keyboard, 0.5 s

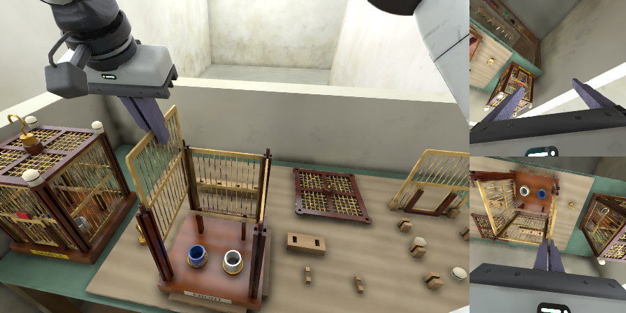R -139 214 348, 6 93 37, -99 0 16, 4. L -461 159 -2, -36 87 35, -70 0 -71, 128. Base. Head -25 37. Camera 588, 0 60 80, 100 0 0

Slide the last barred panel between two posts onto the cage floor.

R> f84 e1 z15
